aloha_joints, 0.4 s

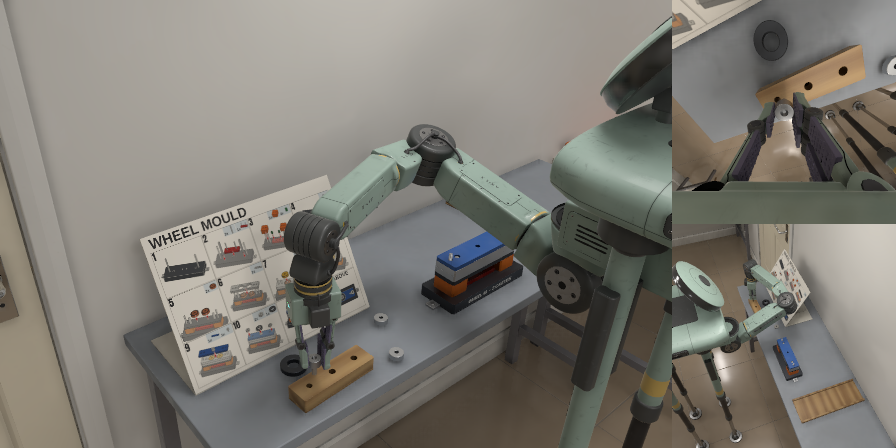R joints -1 108 -87 110 -72 87 132, 473 390 94, 0 0 -100, -37 -93 0, 22. Torso joints 618. Base. Camera -223 896 865, 67 -54 -50, -62 -78 0
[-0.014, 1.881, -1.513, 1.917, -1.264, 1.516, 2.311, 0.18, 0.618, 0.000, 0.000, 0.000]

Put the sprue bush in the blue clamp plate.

[0.255, 1.922, -1.382, 2.102, -1.175, 1.549, 2.448, 0.10, 0.618, 0.000, 0.000, 0.000]
